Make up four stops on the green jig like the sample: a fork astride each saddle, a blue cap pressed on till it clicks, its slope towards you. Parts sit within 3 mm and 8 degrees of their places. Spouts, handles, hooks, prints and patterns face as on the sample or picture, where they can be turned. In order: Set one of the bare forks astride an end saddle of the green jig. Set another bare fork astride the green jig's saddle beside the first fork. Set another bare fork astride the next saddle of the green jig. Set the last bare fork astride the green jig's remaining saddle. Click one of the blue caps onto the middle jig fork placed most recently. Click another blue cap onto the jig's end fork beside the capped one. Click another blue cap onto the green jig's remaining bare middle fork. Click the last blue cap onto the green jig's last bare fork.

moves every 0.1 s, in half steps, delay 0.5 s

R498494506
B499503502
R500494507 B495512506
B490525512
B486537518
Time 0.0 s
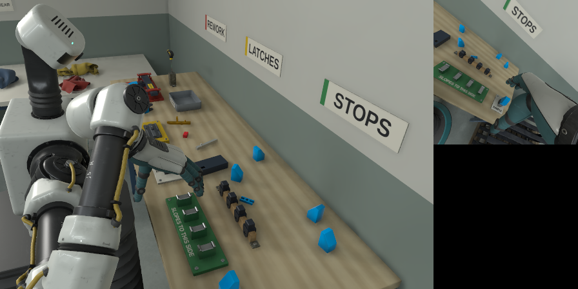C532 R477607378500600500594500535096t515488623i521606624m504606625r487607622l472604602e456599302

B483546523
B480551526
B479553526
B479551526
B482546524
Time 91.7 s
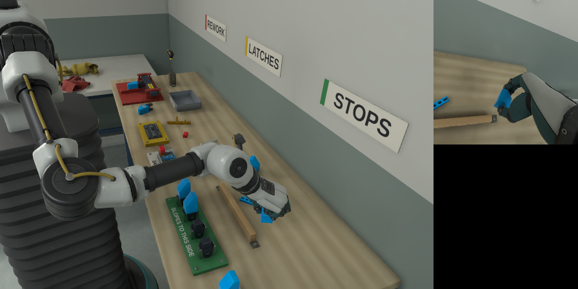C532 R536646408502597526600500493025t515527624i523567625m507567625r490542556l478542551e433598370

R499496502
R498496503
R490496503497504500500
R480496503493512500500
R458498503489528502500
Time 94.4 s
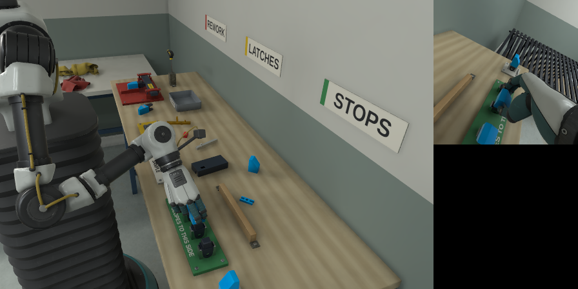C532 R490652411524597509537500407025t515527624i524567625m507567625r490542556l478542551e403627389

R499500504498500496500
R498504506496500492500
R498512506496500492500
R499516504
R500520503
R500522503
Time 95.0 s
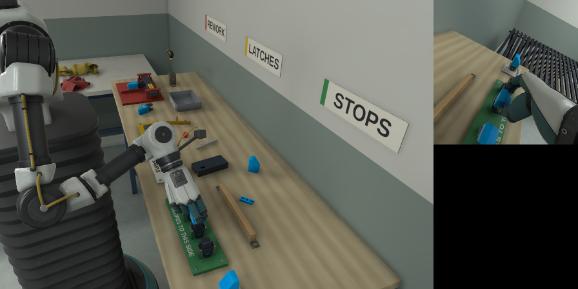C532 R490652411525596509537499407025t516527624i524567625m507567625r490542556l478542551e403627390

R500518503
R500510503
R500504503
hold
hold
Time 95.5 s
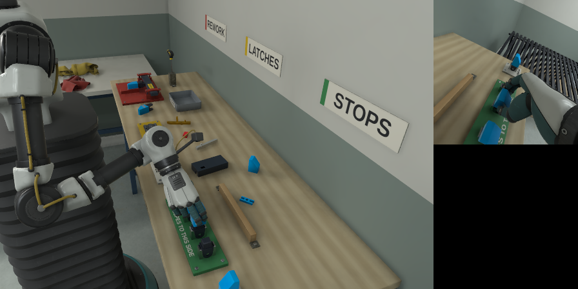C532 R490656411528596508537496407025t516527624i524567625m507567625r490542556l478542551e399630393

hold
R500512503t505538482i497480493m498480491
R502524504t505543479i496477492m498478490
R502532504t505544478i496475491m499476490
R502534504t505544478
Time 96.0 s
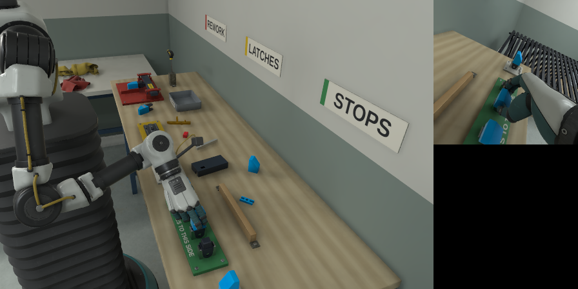C532 R490658411528596508537496407025t516527624i524567625m507567625r490542556l478542551e398630394

R503536502m500476489
hold
hold
R503512502t504541480i497476491m499477490
R500492503t503537483i497478492m500479491r500501500
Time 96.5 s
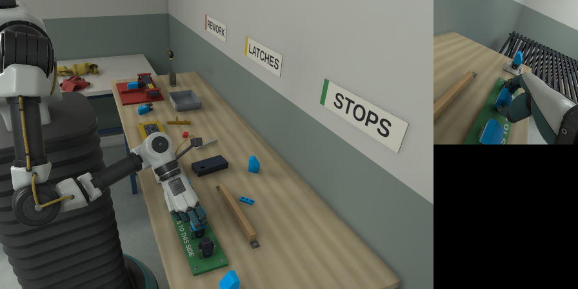C532 R490659411530595507537495407024t516529624i524568626m506567625r490542556l478542551e398630394

R500478503t503535485i497479493m500481492
R498468503t503533487i497481494m500482493
R498470503t503532487i497482494m498483493
Rt503531488i497483495
R498494503i497484495m499484493
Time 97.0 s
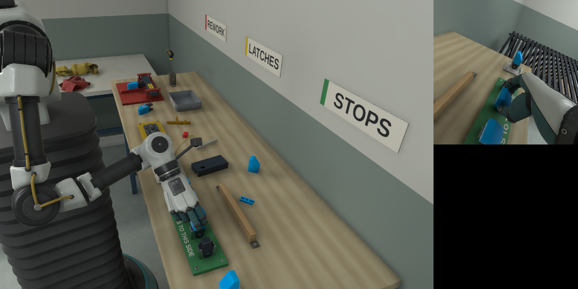C532 R490658411528596508537496407025t516528624i525567626m506567625r490543556l478542551e398630394

Rt503530489m500484494
hold
Rt503529489
hold
R500498503
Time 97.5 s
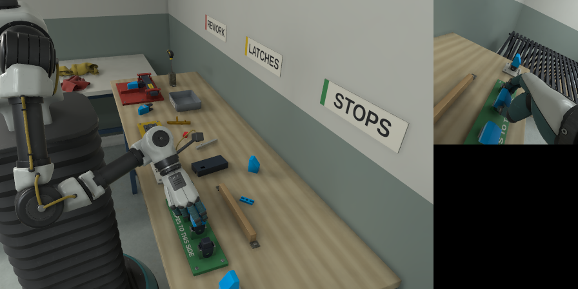C532 R490654411528596508537496407025t516527624i524567626m506567625r490543556l478542551e400629393

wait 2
R500506503
R500516503
R499520502t503529490i498485496
R499516502t502522493i499489497m499488496
Rt501508498i500496499m500496499
Rt500499500i500501500m500501500
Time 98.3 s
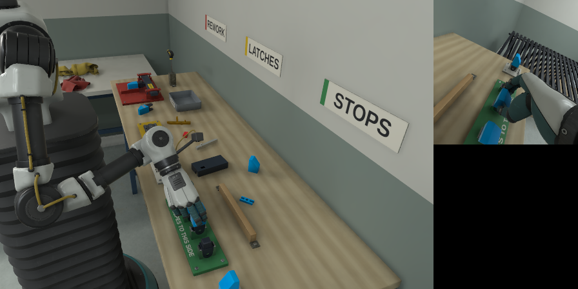C532 R490655411528596508537496407025t516527624i524567626m507567625r490543556l478542551e400629393

Rt500497500i500503500m500503500
Rt500496500i499505500m500505500
Rt499492500i499508500m500508500r500498503l501498502
R500498503t499495500i500504500m500505500l501497503
Rm500501499r500498507l500498506
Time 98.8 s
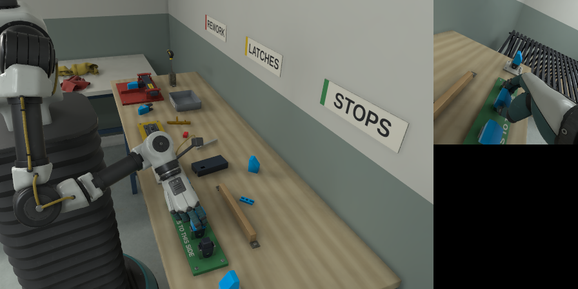C532 R490658411528596508537496407028t516526624i524568626m507568626r490543556l478542551e398630394

Rl500499505
Rr500500503
Rt500501500r500500502l501500502
Rr500500502
Rl500500502
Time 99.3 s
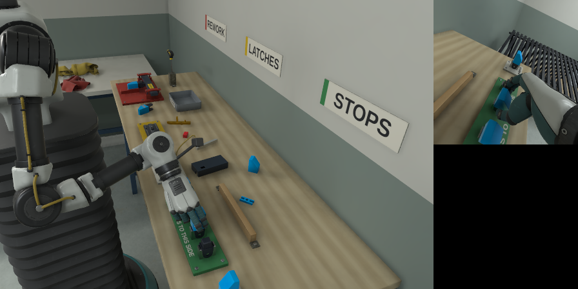C532 R490658411528596508537496407042t515519624i524575626m507575626r490541560l479539555e398630394

Rr500500502
R500488503t499497500i500502499m500503500
R500472503
R502452504t500496500i500503500m500504500
R504434508500496500500
R513436527499480502500
R530456554496456505500t500499500
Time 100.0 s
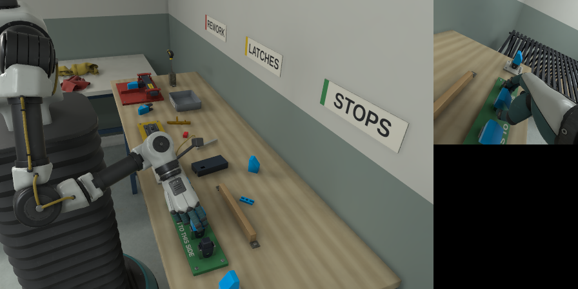C532 R490658411528596508537496407041t515519624i524575625m507575625r490541566l478539560e398630394

R546482582496434509500
R556494599494422508500
R562498608494416508500
R562498611492412507500
R564498612491410506500
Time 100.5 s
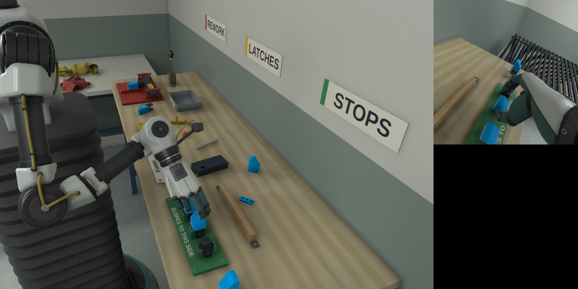C532 R493646415526596510549496413049t515515624i524578625m507579625r490541566l478539560e404629392

R562498611490410503500
R561500612490412503500
R559502611490412500500
R560510614490412500500
R558520613491410498500
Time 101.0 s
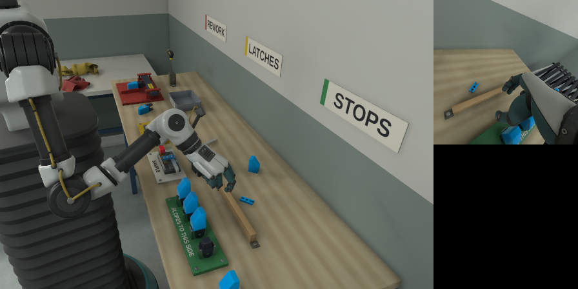C532 R507646440509598516593498463049t515515624i524578625m507579625r490541566l478539560e414633407

R558528613491412496500
R557534612492412494500
R553532606492418494500
R547528595495424494500
R541524583495434494500
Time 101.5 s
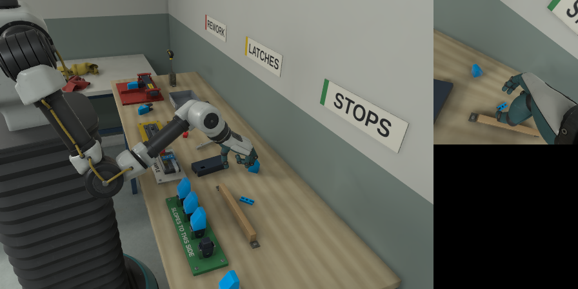C532 R521648465497600509594499534049t515515624i524578625m507579625r490541566l478539560e431630426

R530520564496448495500
R520514547498462496500
R508506526500478497500
hold
hold
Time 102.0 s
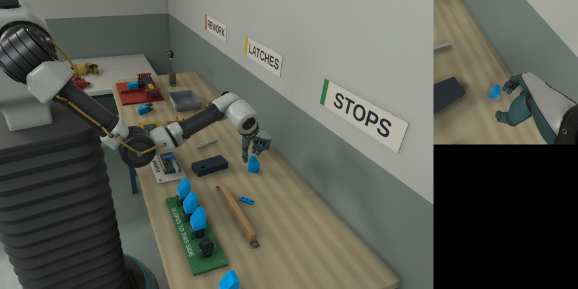C532 R535656488498600501554500584049t515515624i524578625m507579625r490541566l478539560e449617445

hold
hold
hold
hold
R496496499
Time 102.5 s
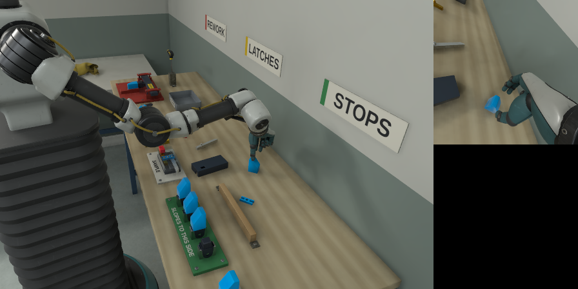C532 R538658495500600500538500593049t515515624i524578625m507579625r490541566l478539560e455609451

hold
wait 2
R497516500t500501500
R498536499i500499500
R496550499t500506500i499497500m500498500r500500499l501500499
R496546499t500502500i500498500l501500500
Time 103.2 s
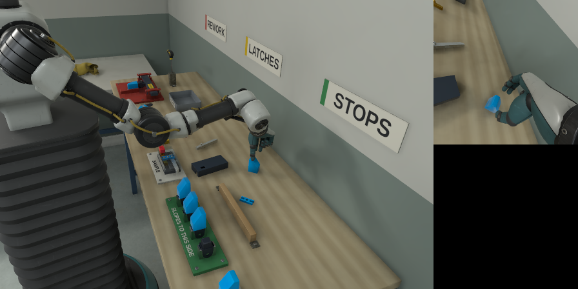C532 R538658494500600500538500593049t515515624i524578625m507579625r490541566l478539560e455609450

R496538499t500507499i500496499m500496499l500500499
R497526500501500498500t500499500i501500500m500499500l500501500
R497512500i500501500
Rr500500501l500500501
hold
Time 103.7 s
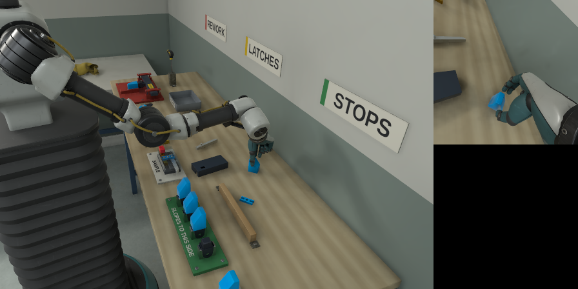C532 R538666494499600500538500593044t515518624i524576625m507577625r490541566l479539559e455609451

Rt500506500i500494500m500495500
Rt500512500i500488500m500489500
Rt500512500i500488500m500489500
Rt500501500i500498500m500498500
Rt501510497i499497498m499498498r500500498l500500498
Rt502521493i498492497m499493496r500500497l501500497
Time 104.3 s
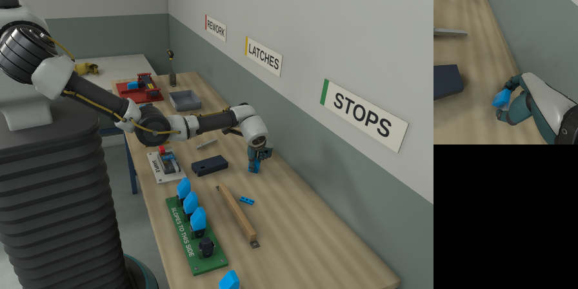C532 R538670494500600500538500593043t515518624i524576625m507576625r490540566l479539560e455609451

Rt503527490i498488496m499489495
Rt502525491i498487496r500500497l501501497
Ri499485496m500487496r500500497
Rl500500498
Rr499500497l500500498
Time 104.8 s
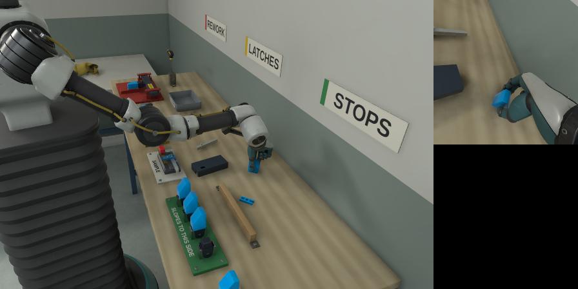C532 R538670494500600500538500593027t515527624i524568625m506569624r490540565l479539558e455609451

hold
Rt503525491r500501497l500501498
hold
R496494502
Rr500501498l500501498
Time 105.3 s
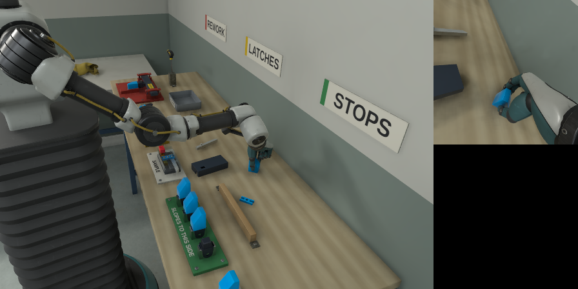C532 R538670494500600500538500593025t515528624i524568625m507568625r491540561l479540555e455609451

hold
hold
R495482494500504500500r499501499
R490466483500512500500
R483450463498524499500
R473444445500536500500
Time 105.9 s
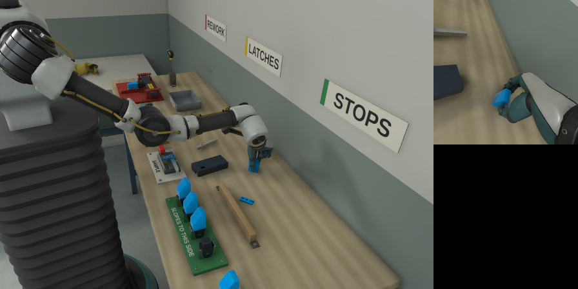C532 R538670494500600500538500593025t515527624i524567625m507568625r490542556l478541551e455609451

R468436432500546500500
R464428418500558500500
R460420406500566500500
R455416397500572500500
R454414391500574500500
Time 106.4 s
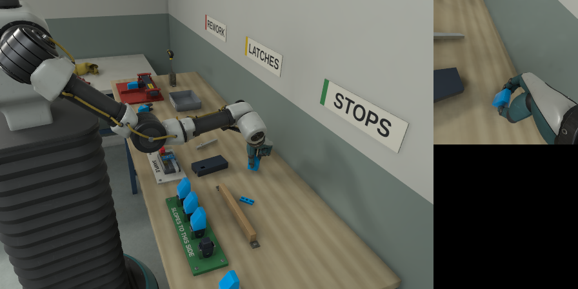C532 R536664490500600500547500588025t515527624i524567625m507568625r490542556l478542551e448617445

R455412389499576502500
R457414391499576502500
R457424391499576502500
R454442391500576500500
R454468391499576502500
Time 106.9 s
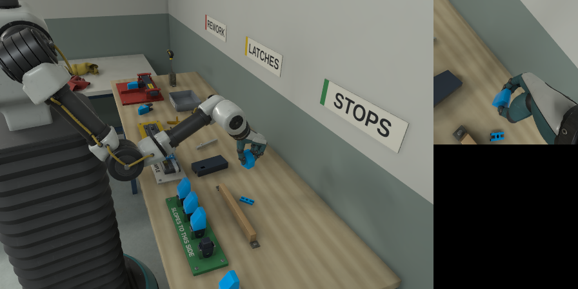C532 R527647468501600500584499554025t515527624i524567625m507568625r490542556l478542551e436628428

R455494389499576502500
R457520391499576502500
R457536391499576502500
R455546389499578502500
R457548391500578500500
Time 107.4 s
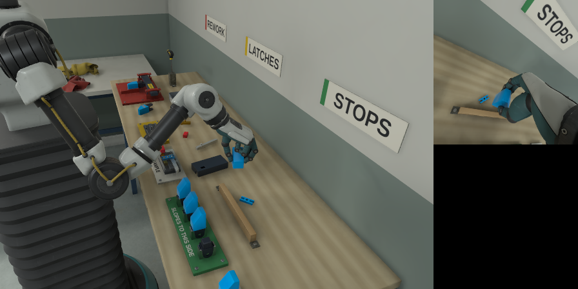C532 R516630442501600501600499495025t515528624i524567625m507568625r490542556l478542551e432627410

R457550391500576500500
R459550397500572500500
R466548415499560502500
R476546442499544502500
R487534470499524502500
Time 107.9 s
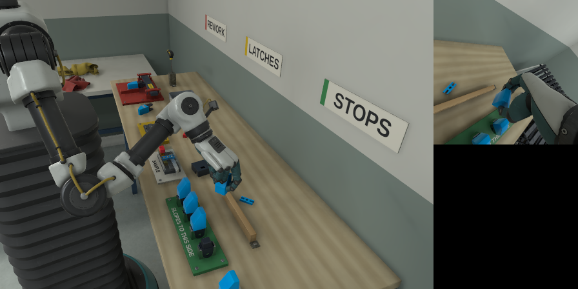C532 R504639413501600501573500432025t515528624i524567625m507568625r490542556l478542551e423620387

R494520491
R499508502
hold
hold
hold
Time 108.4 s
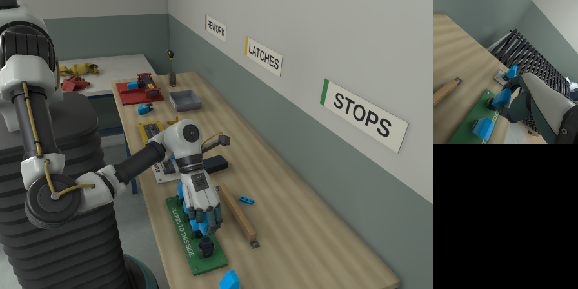C532 R496649395500600500539500408025t515528624i524567625m507568625r490542556l478542551e420611373

hold
hold
R502498504
R504498505
Rt504525491i497486496m499487495r500501500
hold
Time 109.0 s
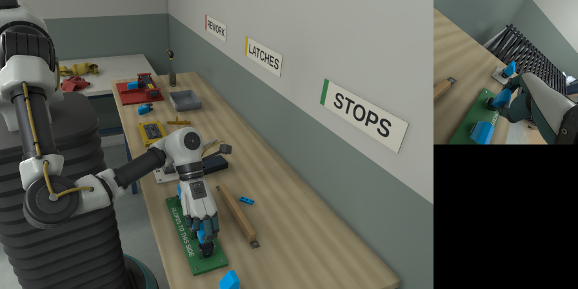C532 R496652394500600500537500407025t515528624i524567625m507568625r490542556l478542551e419612374

hold
R500508503500500497500
R498518503
R498526503497500498500
R499526504
R499522504
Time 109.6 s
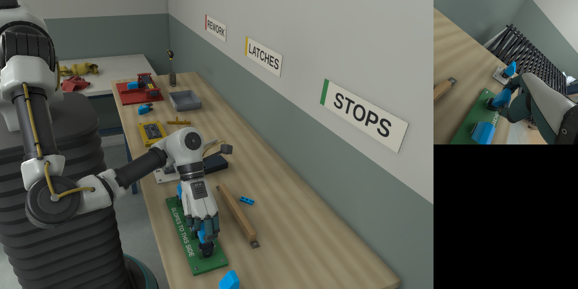C532 R496652395500600500537500407025t516527624i523568625m506568625r490543556l478542551e419612375

R499514502498500499500
R499506502t501525492
hold
hold
R499512502t502530488i499483494m499486494
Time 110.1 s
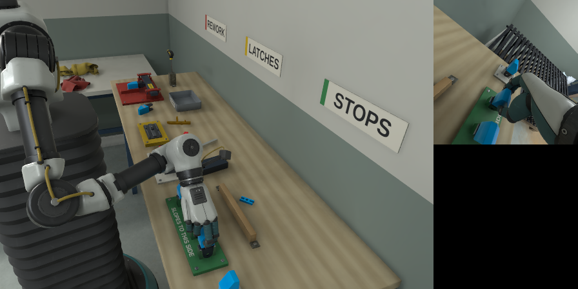C532 R496657395501600499537498407025t516527624i523568625m506567625r490543556l478542551e416618380

R499524502t504540481i498478492m499481491
R499532502t505542480i498477492m499480491
R499536502t505542479
R499536502i497478492
hold
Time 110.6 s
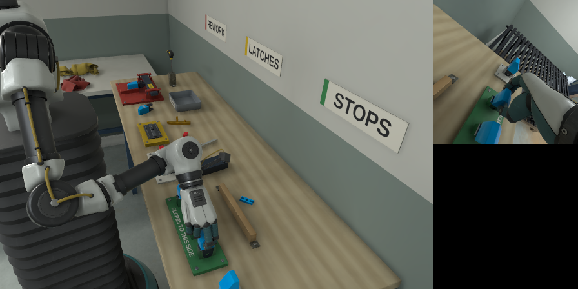C532 R497659395502600498537497407025t515527624i523567625m506567624r490543556l478542551e415619381

hold
hold
R497512500t506539482i498479493m500481493
R496492499t505535485i498481494m500483494
R497478500t504532487i498482495m500484495
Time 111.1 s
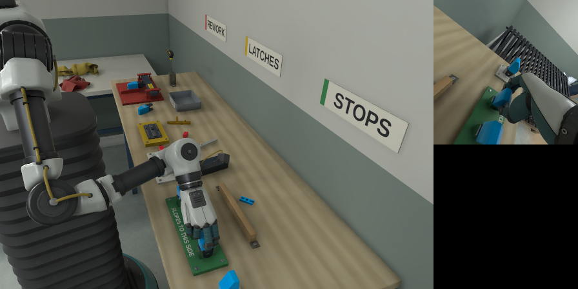C532 R497659395504600498537496407024t514528623i523567625m505568624r490543556l478542551e415620382

R496468502t503531488i498484495m500485495
R496470505t503529489i498484495m500486494
R496482505i498485495m499486494
Rt503528490i498486496m499487495
Rt503527490
hold
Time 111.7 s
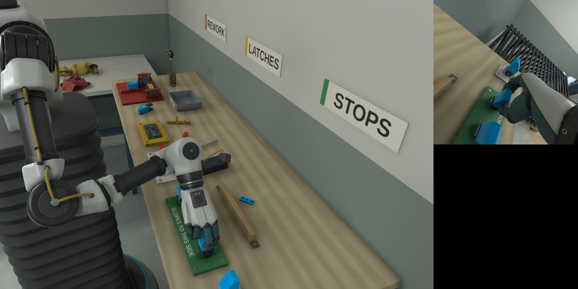C532 R497658395501600499537498407025t515528623i524568625m506568625r490543556l478542551e416617379

R500502503
R500512503t503527491
R499518504t503526491
R499518504
R500512503t501514496i499493498m500494498
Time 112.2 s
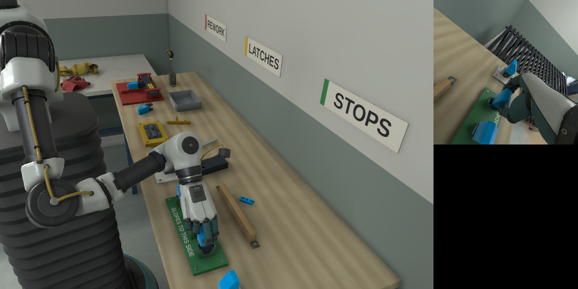C532 R496655395502600498537498407025t515528624i524568625m506568625r490543556l478542551e417616378

Rt499500500i500499500m500499500
Rt500498500i500502500m500502500
Rt500496500i500504500m500504500
Rt500493500i500507500m500507500r500499502l500499501
Rr500500504l501497503
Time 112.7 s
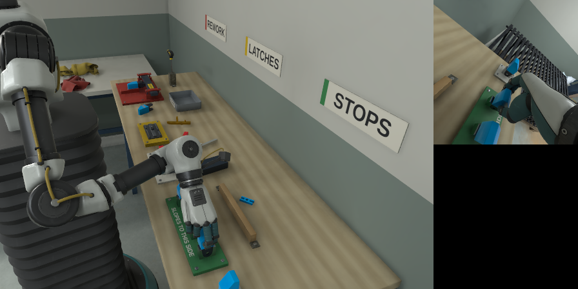C532 R497658395502600498537498407025t515527624i524568625m506568625r490543556l478542551e415619381

Ri500502500m500502500r500499504l501498505
Rt500499500r500497504
Rr500498504l500500502
Rr500499505l500501503
hold
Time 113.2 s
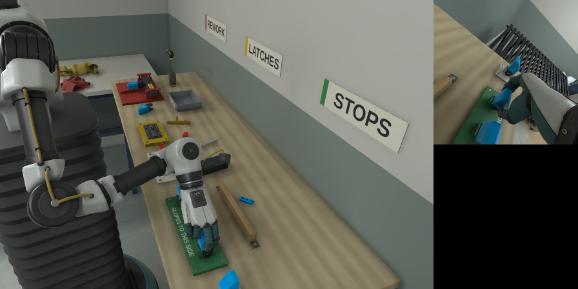C532 R496659395502600498537498407038t515521624i524574625m506574625r490543557l478541552e415619381

Rl500500502
hold
R499494502t500497500i500503500m500503500l500500501
R499480502l501500501
R499462504t500495500i500505500m500505500
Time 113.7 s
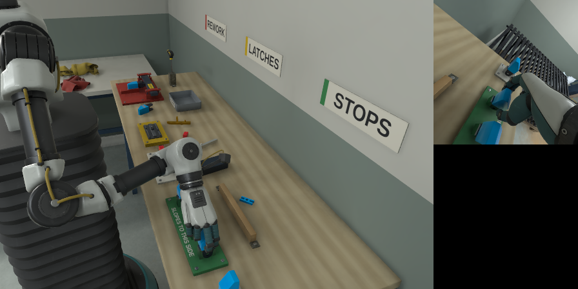C532 R496659395502600498537498407041t515519624i524575625m506575625r490540565l478540557e415619381

R502436507500496500500
R505420514500490500500t500496500i500504500m500504500
R515410536502470501500
R523416559502452504500
R526442562502450504500
R519470549500462503500
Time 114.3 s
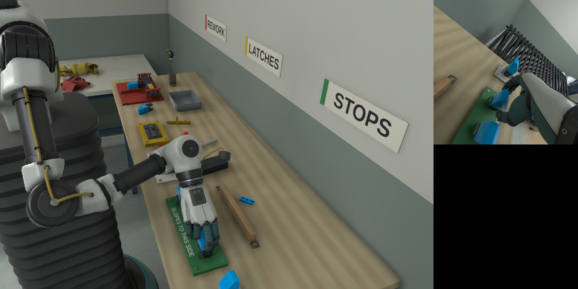C532 R496655395502600498537498407049t515515624i524579625m506579625r490540566l479539559e417615377

R511490528500480500500
hold
hold
hold
hold
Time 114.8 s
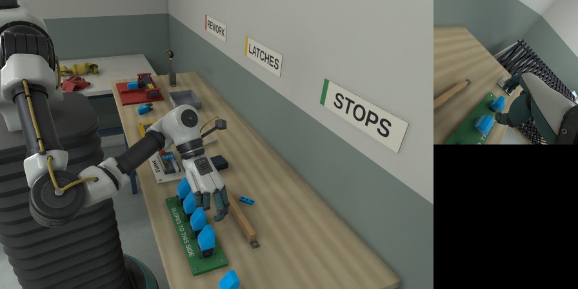C532 R501637405500600500564500423055t515512624i524582625m506582625r490540566l479539559e424609374

hold
hold
hold
hold
hold
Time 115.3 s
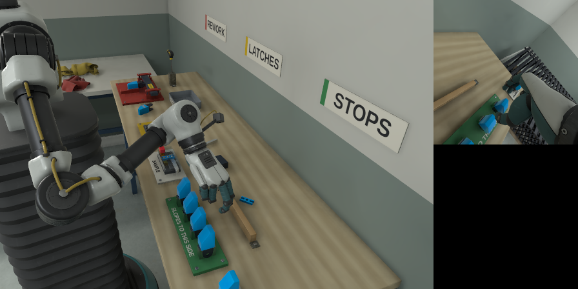C532 R502637406500600500566500425055t515512624i524582625m506582625r490540566l479539559e424610375

hold
hold
hold
hold
hold
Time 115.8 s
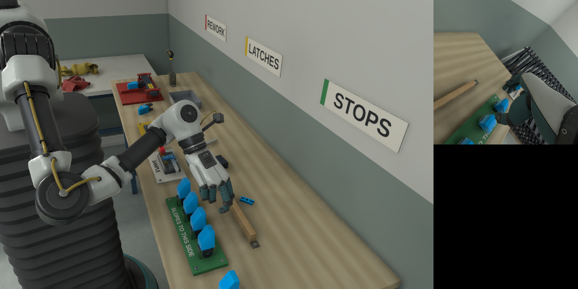C532 R502637406501600500566500425055t515512624i524582625m506582625r490540566l479539559e424610375

done
